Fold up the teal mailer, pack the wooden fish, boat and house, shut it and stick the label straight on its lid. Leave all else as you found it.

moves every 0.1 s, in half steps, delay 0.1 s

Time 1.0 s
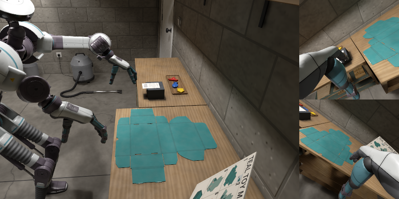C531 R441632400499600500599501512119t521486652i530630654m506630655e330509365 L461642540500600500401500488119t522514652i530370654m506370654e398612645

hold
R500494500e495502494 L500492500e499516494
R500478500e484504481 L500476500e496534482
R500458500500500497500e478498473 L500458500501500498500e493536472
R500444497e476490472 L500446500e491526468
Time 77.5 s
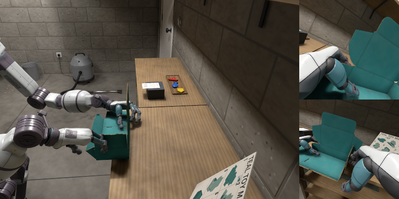C531 R443653409517593533597479509079t522508653i530607654m506608654e318674368 L480668475544537419411530466054t523507653i530445646m506420654e324674542

R497506508495510494500
R492508514491522486500
R487510520487530480500
R484508521486530479500
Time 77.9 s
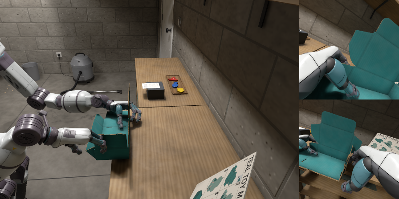C531 R442654410526593527596473500080t522508653i529608654m506608654e311678375 L480668475545537419411530465055t523508653i529445644m506420654e324674541

R486512519489530479500e437528570
R491514516493532477500e434520548
R491518516494532475500e435512523
R491518516494530475500e440506513
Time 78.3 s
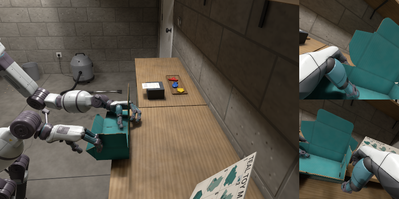C531 R440656413544589513589458481080t522508653i529609654m506608654e298682385 L480668475545537419411530465055t523508653i529445644m506420654e324675540

R495516516493528480500e456506519
R502512517493524482500i501499501e473504522
R516504512496516489500e506500502
R528496509497508498500e536498489
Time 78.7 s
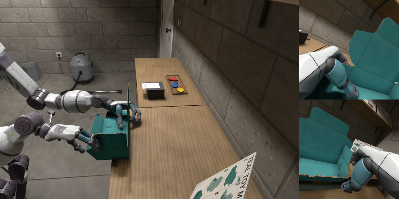C531 R440658416558582501577446467080t522508653i530609655m506608654e292683388 L480668475545537419411530465055t523508653i529446644m506420654e324674540

R539488505498502503500
R539488505496500505500
R531488509496494502500
R522490511497486498500i500500499
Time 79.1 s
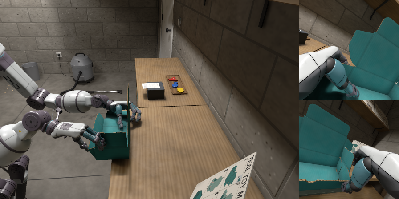C531 R446655417557582498577446467080t521507653i530608655m506608654e302682386 L480668475545537419411530465055t523508653i529446644m506420654e324675540

R513494510500474493500t500501501
R506494509500466490500
R506498512501464496500t501502501
R509500514499464504500t501503500
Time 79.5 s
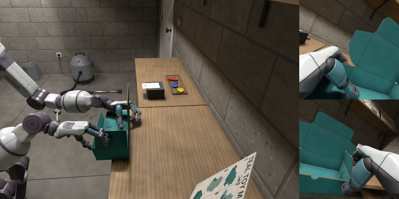C531 R448654419560580506579442480082t521506653i530608654m506608654e302679376 L480668475545537419411530465055t523508653i529446644m506420654e324675541

R512502517496464512500t501501500i501497500m500499500
R512504517495464516500t501505500i500495501m500498500
R514508515493470522500t501508500i500493501m500497500
R516510515490478530500t501506500i500496500m500498500
